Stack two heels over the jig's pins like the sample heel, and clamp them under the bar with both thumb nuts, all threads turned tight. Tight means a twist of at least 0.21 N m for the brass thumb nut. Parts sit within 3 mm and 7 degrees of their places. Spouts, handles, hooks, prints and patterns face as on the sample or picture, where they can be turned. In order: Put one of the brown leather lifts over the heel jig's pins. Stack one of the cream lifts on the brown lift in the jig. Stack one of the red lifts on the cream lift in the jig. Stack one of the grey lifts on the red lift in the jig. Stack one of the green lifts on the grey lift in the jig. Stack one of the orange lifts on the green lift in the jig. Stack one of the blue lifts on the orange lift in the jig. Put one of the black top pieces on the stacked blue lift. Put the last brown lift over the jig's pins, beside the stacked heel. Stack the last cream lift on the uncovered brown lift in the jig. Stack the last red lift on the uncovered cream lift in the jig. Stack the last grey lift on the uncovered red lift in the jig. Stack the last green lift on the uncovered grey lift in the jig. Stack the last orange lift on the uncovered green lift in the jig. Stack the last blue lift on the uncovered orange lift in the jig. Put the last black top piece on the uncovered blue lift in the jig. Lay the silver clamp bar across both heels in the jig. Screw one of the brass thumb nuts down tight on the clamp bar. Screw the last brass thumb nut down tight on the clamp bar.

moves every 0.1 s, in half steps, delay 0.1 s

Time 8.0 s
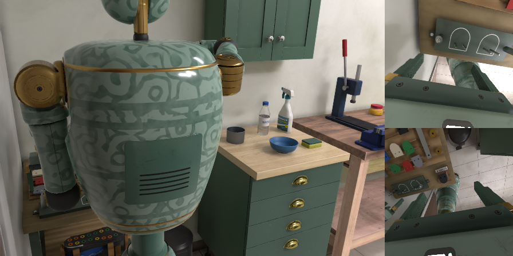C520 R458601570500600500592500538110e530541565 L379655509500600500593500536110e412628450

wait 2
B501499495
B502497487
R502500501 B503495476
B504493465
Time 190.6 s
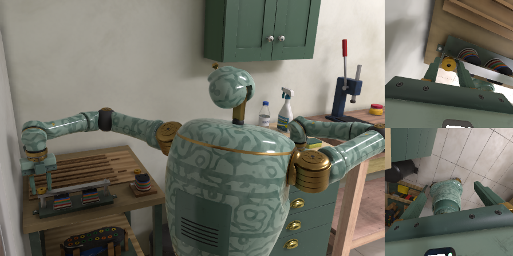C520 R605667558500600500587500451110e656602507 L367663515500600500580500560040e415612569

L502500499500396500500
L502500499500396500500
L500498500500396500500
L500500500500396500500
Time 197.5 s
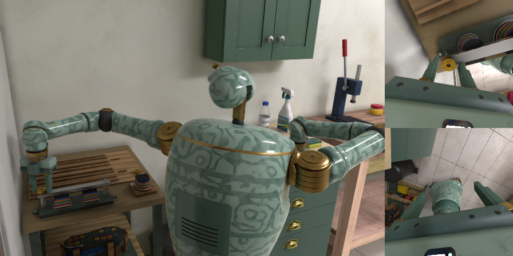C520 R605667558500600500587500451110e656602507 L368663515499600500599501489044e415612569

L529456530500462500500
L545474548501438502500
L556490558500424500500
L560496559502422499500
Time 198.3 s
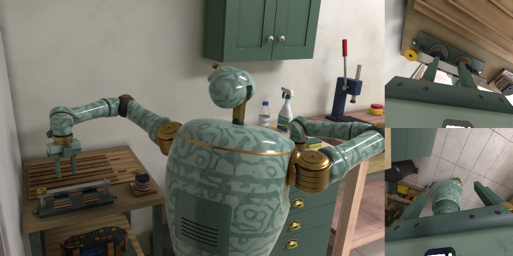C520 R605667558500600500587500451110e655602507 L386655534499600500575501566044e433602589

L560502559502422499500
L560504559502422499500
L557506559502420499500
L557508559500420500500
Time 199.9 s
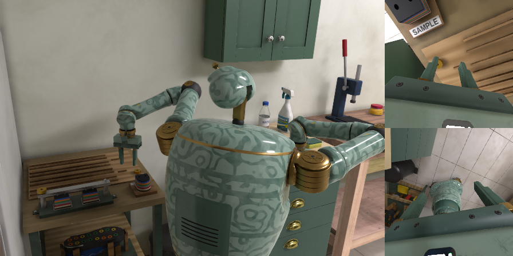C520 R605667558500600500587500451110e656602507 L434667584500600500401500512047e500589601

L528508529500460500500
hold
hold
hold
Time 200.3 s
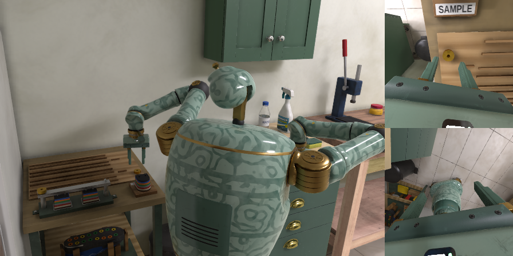C520 R605667558500600500587500451110e656602507 L441669590500600499402500482047e507588599

hold
hold
L502520496503502500496
L503540495
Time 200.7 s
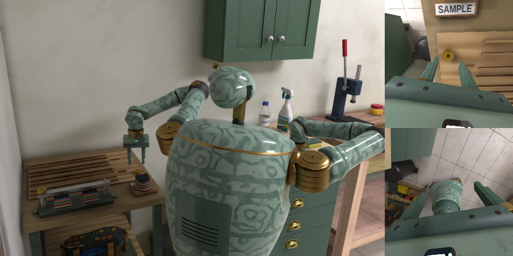C520 R605667558500600500587500451110e656602507 L441669590500600500402500482047e507588599

L505546496500502500500
L503540497
L502522499
L499506498
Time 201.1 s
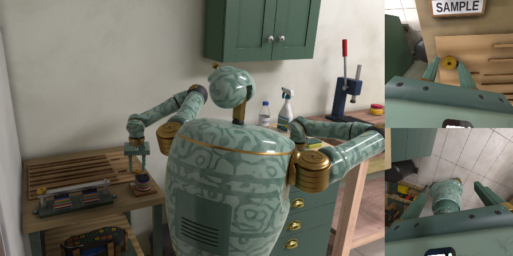C520 R605667558500600500587500451110e656603507 L441678590500600500401500484043e506593601

L499500498
L499500498500500500475
hold
hold
hold
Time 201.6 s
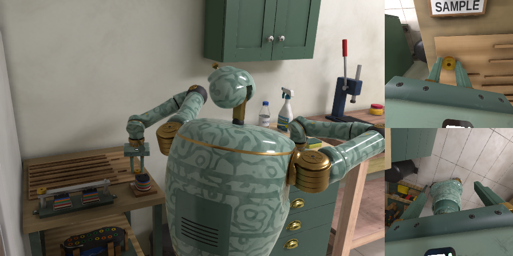C520 R605667558500600500587500451110e656602507 L441679589500600500401500484030e505593602

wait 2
L500476497
L498452494500494500500
L489432475500478500500e498464486
L479424452500460500500e487458488
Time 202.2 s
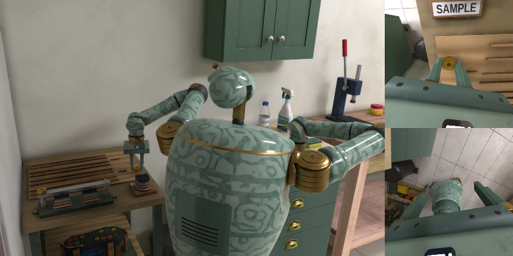C520 R605667558500600500587500451110e656602507 L441674589500600500402500482030e506590600

L471430430500440500500e467460492
L466442415500428500500
L462450408500422500500
L462452408499422498500
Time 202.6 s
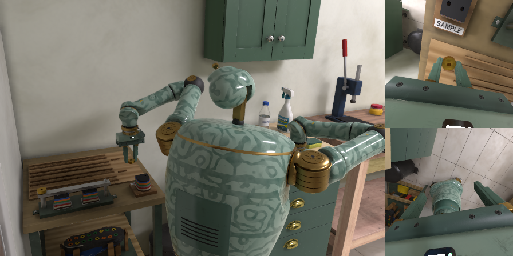C520 R605667558500600500587500451110e656603507 L436660576500600501416501446030e500582598

L461456407497422500500
L460462405497422500500
L458472404498422501500
L461484404498426501500
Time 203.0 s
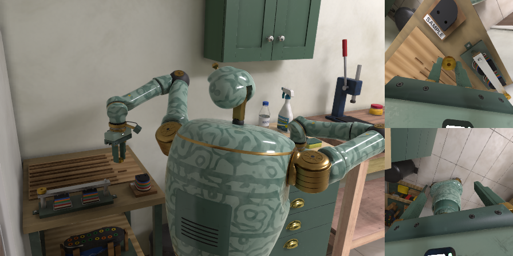C520 R605667558500600500587500451110e656603507 L427651557500600501458501409030e483577598

L466500415498442501500
L473508436497464500500
L484508463497484500500
L492504485498494501500
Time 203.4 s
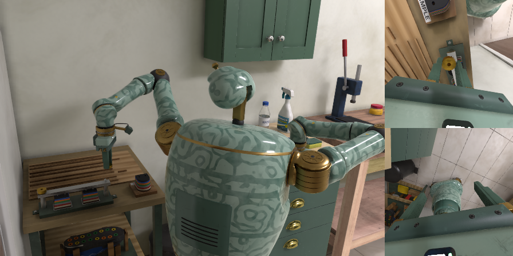C520 R605667558500600500587500451110e656603507 L420650540500600501499501400030e463576595

hold
hold
L499512498
L496526498
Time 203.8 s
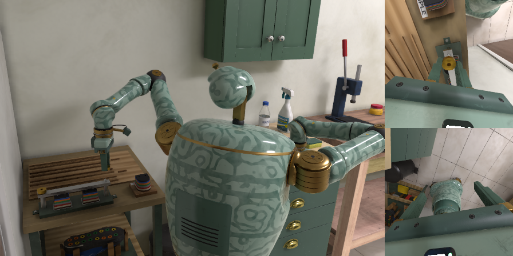C520 R605667558500600500587500451110e656603507 L420650538500600500501500400030e461577594

L493534498
L493534498
L497528497
L499520498
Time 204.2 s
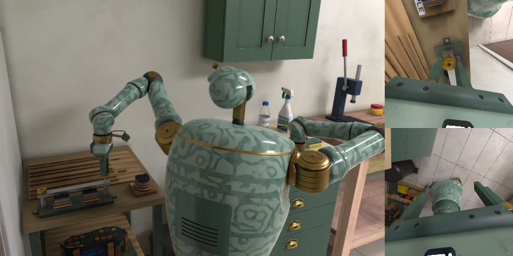C520 R605667558500600500587500451110e656603507 L418657538500600500501500400030e457579594

hold
hold
hold
L499502498
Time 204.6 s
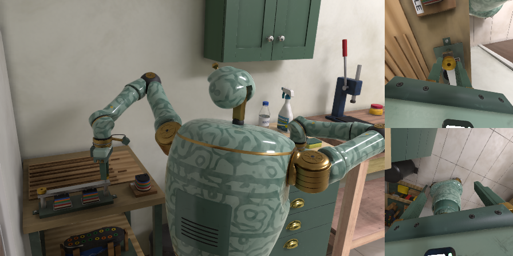C520 R605667558500600500587500451110e656603507 L418659538500600500501500400030e456579594

L499506498
L500508500
L502508499
L502508499
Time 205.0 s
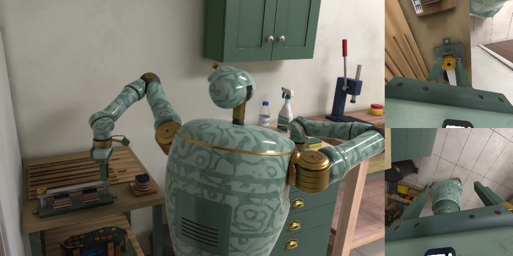C520 R605667558500600500587500451110e656603507 L418661538500600500501500400030e456580594

L499508498
L499500498500500500500
hold
hold
hold
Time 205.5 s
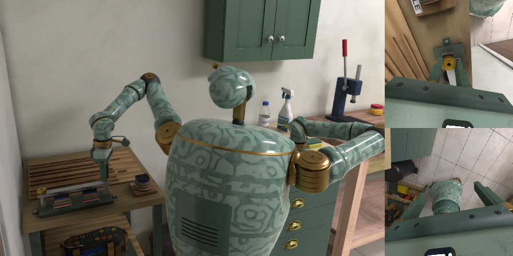C520 R605667558500600500587500451110e656603507 L418661538500600500500500400029e455580594

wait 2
L500500500502526499500
L500500500500554497500
L499498498499568498500
L500494497500564500500
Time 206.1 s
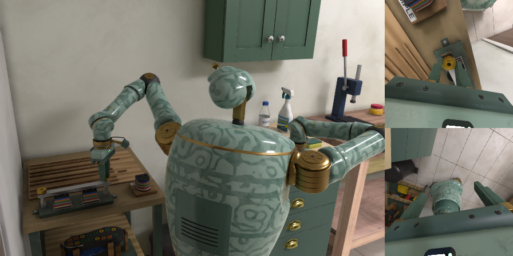C520 R605667558500600500587500451110e656603507 L418661538500600501482501402029e455580594

L500494497500540500500
hold
hold
hold
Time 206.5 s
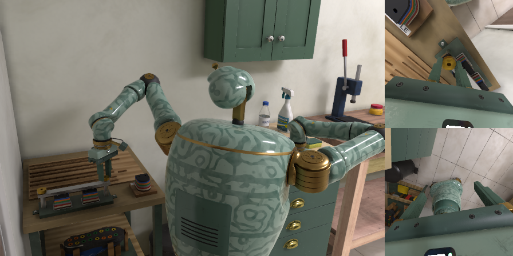C520 R605667558500600500587500451110e656603507 L418661538500600501453501412029e455580594

L500496497500550500504
L500498497500598497500
L500500497500620497500
L500500497500622497500
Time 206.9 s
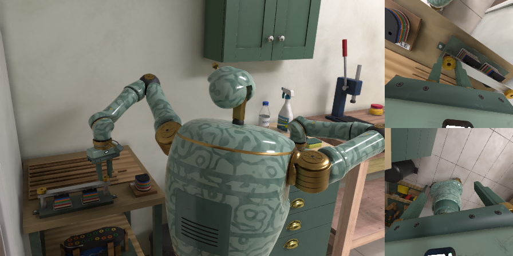C520 R605667558500600500587500451110e656603507 L418661538500600500426501432029e455581594

L500500497502624499500
L500500497500624497500e497516505
L500500497500622497500
L500500497500622497500
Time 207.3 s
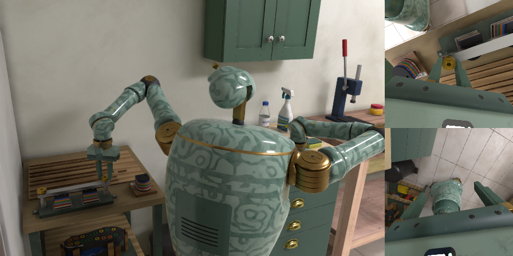C520 R605667558500600500587500451110e656603507 L418661538500600500403500526029e455583596

L500500497499622496500
L500500497499624496500
L499500498499624496500
L499500498499622496500e497524508
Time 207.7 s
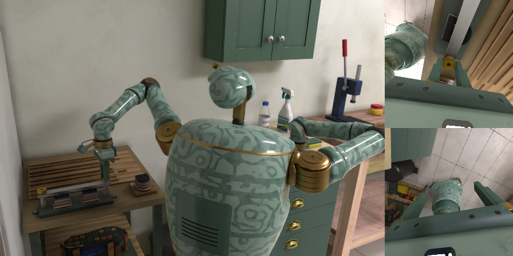C520 R605667558500600500587500451110e656603507 L418661538500600500459500591029e455586597

L499500498500622497500
L499500498499622498500
L499500498499622498500
L499500498500622497500
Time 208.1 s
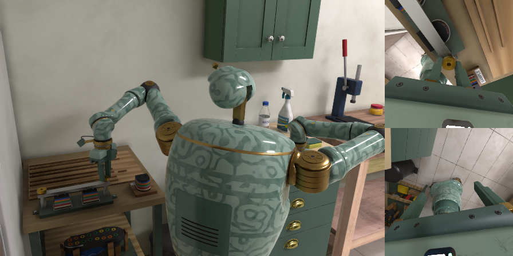C520 R605667558500600500587500451110e656603507 L418661538500600500535500594029e454589598

L499500498500622497500
L499500498499622498500
L499500498500624497500
L499500498500614497511
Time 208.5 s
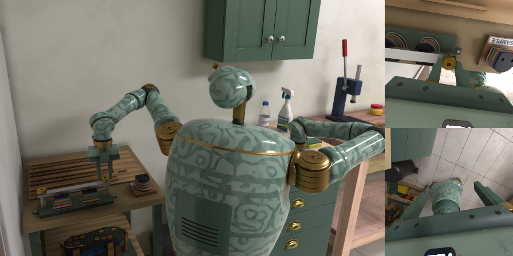C520 R605667558500600500587500451110e656603507 L418661538500600500598500521029e454593599

L499500498500572497500
L499500498500528500500
L500500500500506500500
hold
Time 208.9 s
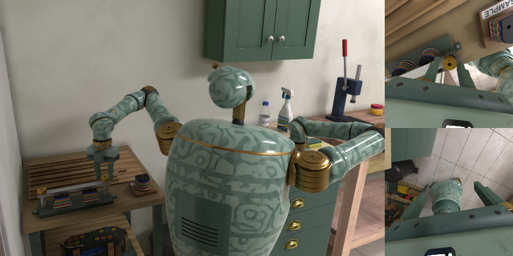C520 R605667558500600500587500451110e656603507 L418661538500600500597500478040e454595600

hold
hold
L502498499500450500500
L502498499500400500500
L500500497500378503500
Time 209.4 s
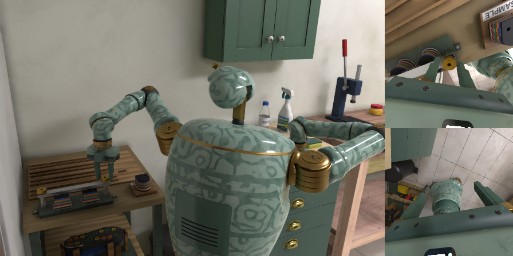C520 R605667558500600500587500451110e656603507 L418661538500600500600500490040e454595600

L499500498500378503500
L500500500498378501500
L500500500500378500500
L500500500500378503500
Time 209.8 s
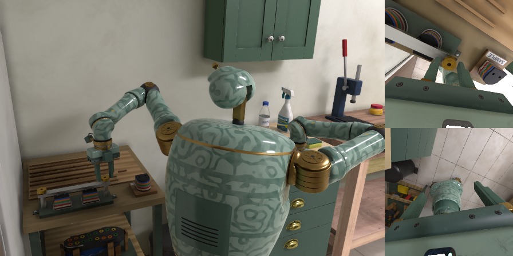C520 R605667558500600500587500451110e656603507 L418661538500600499570500571040e454590598

L500500500500378503500
L500500500500378503500e500490494
L499500498500378500500
L502500499500378500500
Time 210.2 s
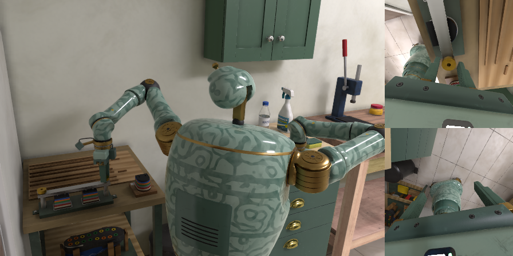C520 R605667558500600500587500451110e656603507 L418661538500600500489500599040e455587597

L502500499500378503500
L500498500500376503500
L500498500500376503500
L499500498498378501500
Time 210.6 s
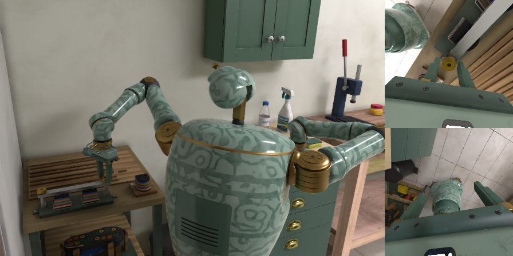C520 R605667558500600500587500451110e656603507 L418661538500600500416500554040e455584596

L499500498498378501500
L500500500500378503500
L500500500500378503500
L500500500500378503500
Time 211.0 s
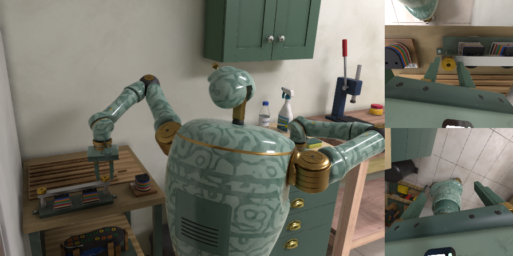C520 R605667558500600500587500451110e656603507 L418662538501600500402501479040e455582595

L499498498498378501500
L500498500498378501500
L500500500500386503484
L502500499501426502500
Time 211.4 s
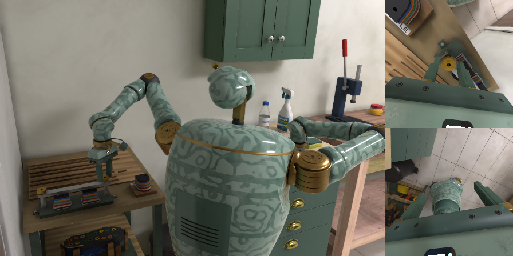C520 R605667558500600500587500451110e656603507 L418661538500600500465500406040e455580594

L502500499500472500500
hold
L499500498500508500493
L499500498500550500504
